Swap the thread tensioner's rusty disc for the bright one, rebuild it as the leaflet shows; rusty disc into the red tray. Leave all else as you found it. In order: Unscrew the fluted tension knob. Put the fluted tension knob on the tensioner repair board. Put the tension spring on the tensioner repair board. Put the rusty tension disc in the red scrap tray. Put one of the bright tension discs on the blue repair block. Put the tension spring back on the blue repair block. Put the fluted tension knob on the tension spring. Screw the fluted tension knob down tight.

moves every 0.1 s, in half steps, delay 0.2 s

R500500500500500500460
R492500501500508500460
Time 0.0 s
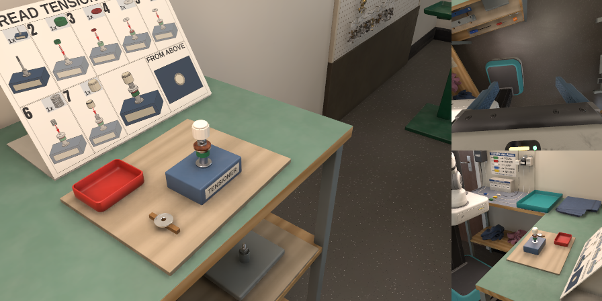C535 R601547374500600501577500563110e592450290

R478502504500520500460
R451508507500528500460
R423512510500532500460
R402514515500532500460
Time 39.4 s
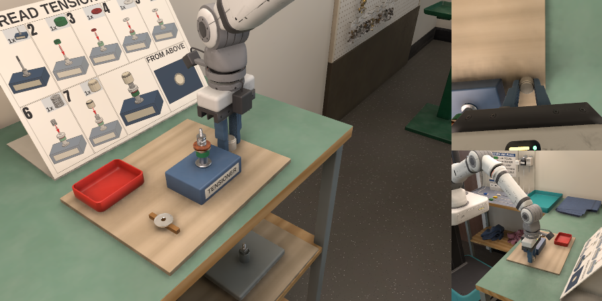C535 R498608413500600500562500579031e541506343

hold
R500500500
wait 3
R500486500
R500470500
R500444500
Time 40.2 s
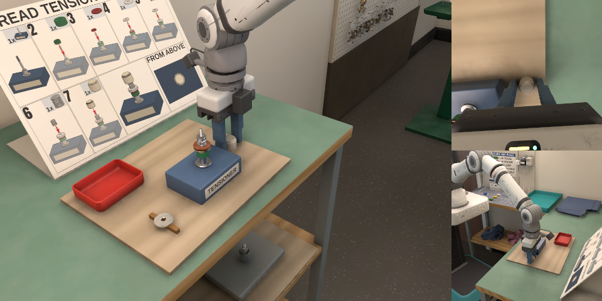C535 R498608413500600500562500579039e541506343

R500422498
R499406494
R494404483
R482418460
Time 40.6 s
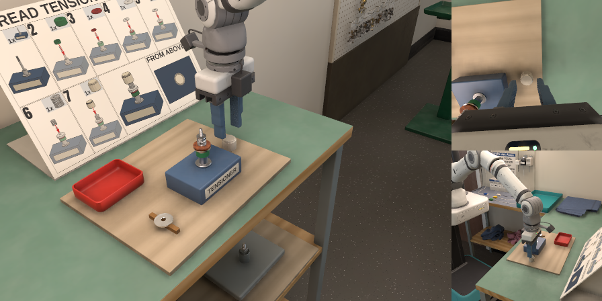C535 R498597413500600500562500579039e542500341

R472438439500500500493
R465464426
R465486422
R470502433498500500496
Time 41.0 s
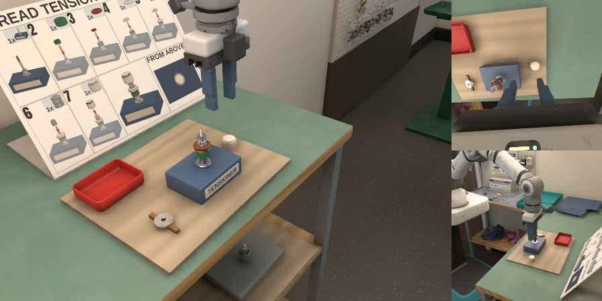C535 R493579403500600501562500579032e543486330

R477508449
R485514468
R493514485
R498508496
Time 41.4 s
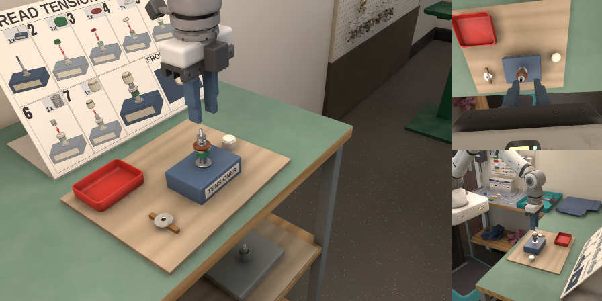C535 R488579391500600500562500579028e541482325

R500504498
hold
hold
R500508500
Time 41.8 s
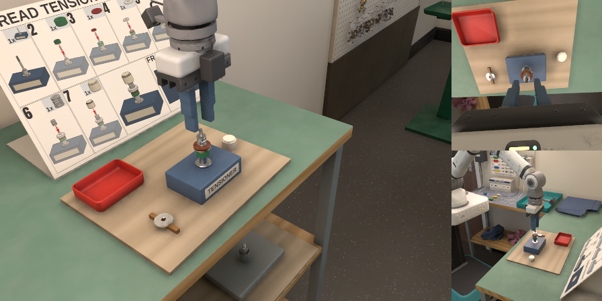C535 R487581389500600500562500579028e540482325

R500520500
R500530500
R500532500
R500526500
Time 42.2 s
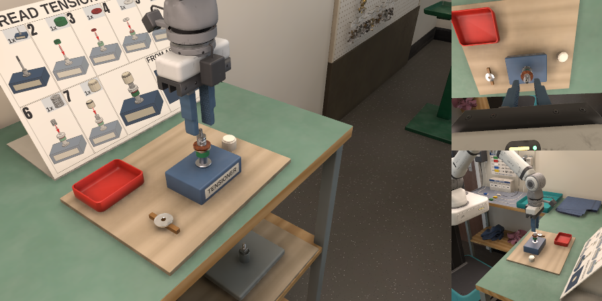C535 R487583389500600500562500579028e540483325

R500516500
R500508500
hold
hold
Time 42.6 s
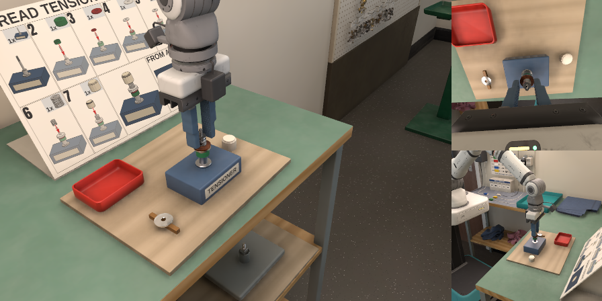C535 R487589389500600500562500579028e539485327

R500500500500500500496
hold
hold
hold
R500498500500500500496
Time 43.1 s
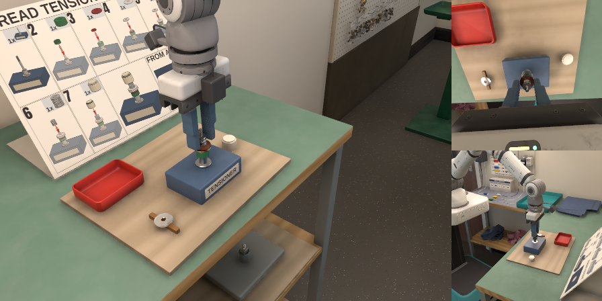C535 R487589389500600500562500579024e538485327

hold
R500500500500500500496
hold
R500500500500500500496
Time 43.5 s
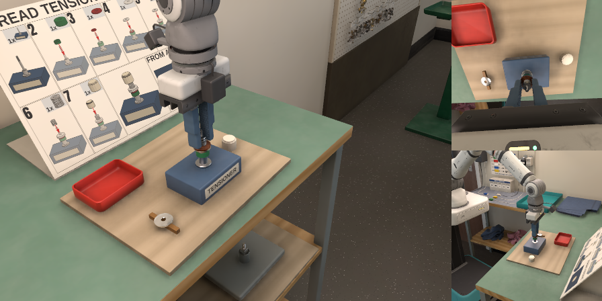C535 R487589389500600500562500579016e538485327

hold
R502498500500500500496
R502488500
R500478500
R500470498
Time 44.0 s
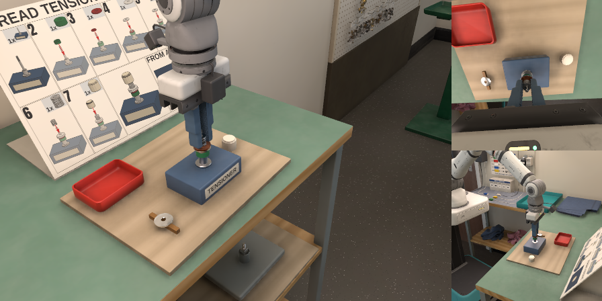C535 R487589389500600500562500579015e538485327

R500468498
R500472500
R500478500
R500488500
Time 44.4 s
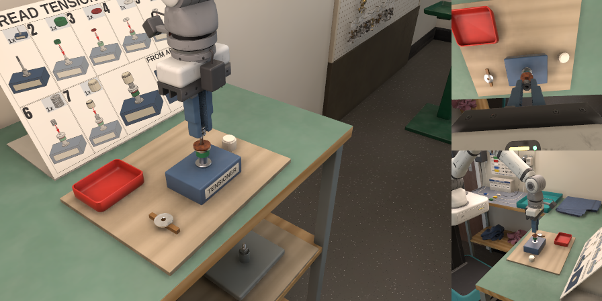C535 R487584389500600500562500579015e540483325

hold
hold
R508490505
R517482512
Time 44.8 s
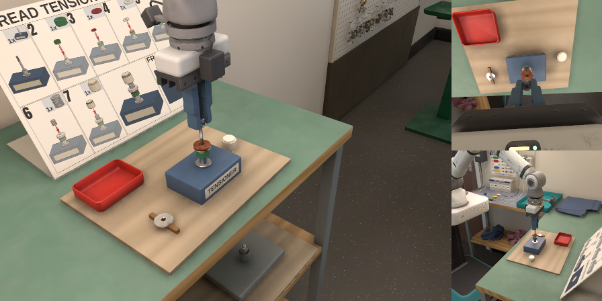C535 R487581389500600500562500579015e540482325

R539484528
R562494542
R575506554
R575522554
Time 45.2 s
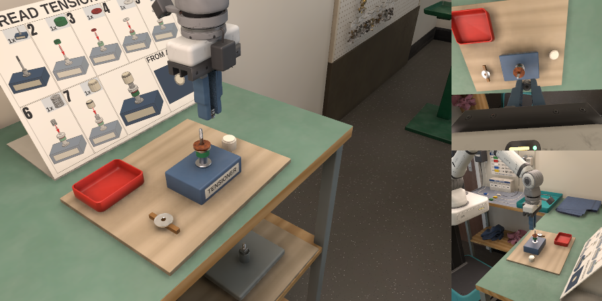C535 R493578393500600500562500579015e543481325

R560552542
R541578528
R521588514
R508588505
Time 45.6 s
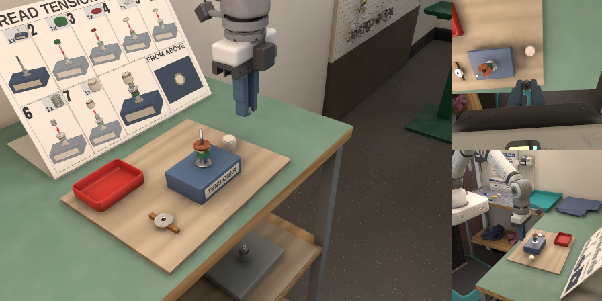C535 R507586404500600499562501579015e549483332

R502576500
R500560498
R500538498
R500522500
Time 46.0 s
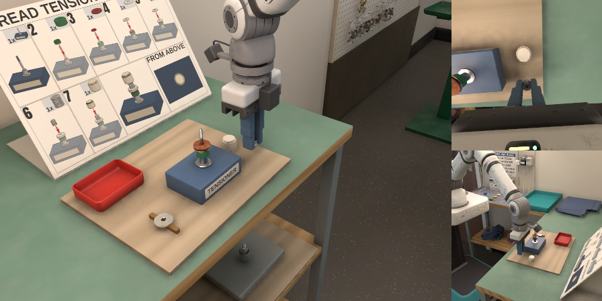C535 R509604405500600500562500579015e547492338

R500512500
R500506500500500500513
hold
hold
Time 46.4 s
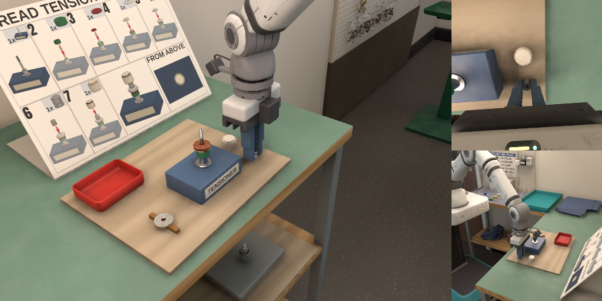C535 R509608405500600500562500579015e546495340

hold
hold
hold
R500486500
R500468500
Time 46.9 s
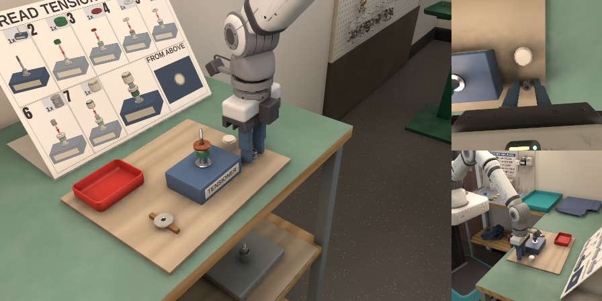C535 R509608405500600500562500579028e546495340

R500442500
R500422498
R494406495
R487404489
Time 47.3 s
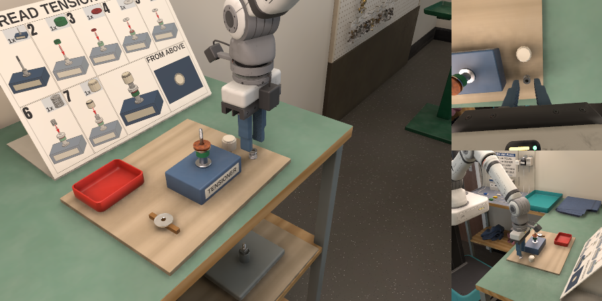C535 R509600405500600500562500579028e547492338

R466418477
R445438462500500500513
R430466451
R429488449
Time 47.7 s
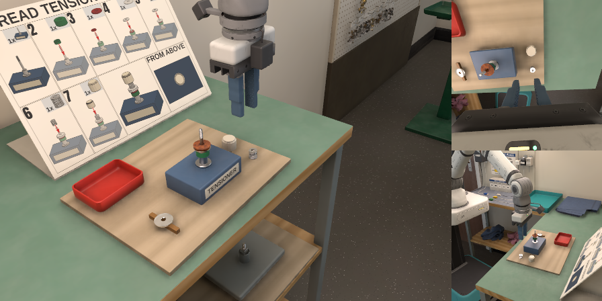C535 R502580400500600500562500579028e547481329

R440502456
R453508467
R472514481
R487514491
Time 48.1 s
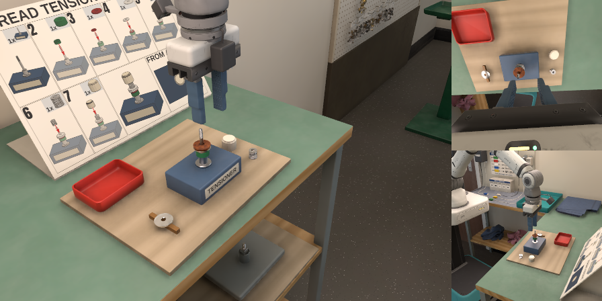C535 R490579391500600500562500579041e543481325

R496510496
hold
R500500500
hold
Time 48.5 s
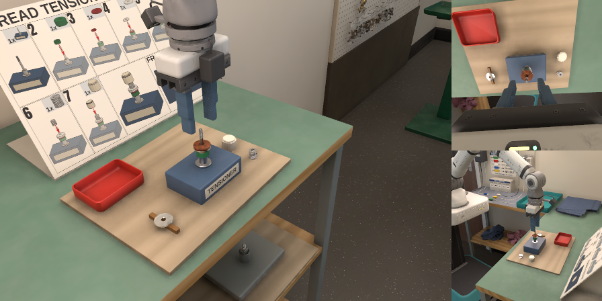C535 R487581389500600500562500579041e540482325

hold
R500510500
R500524500
R500536500
R502538500
R502530500
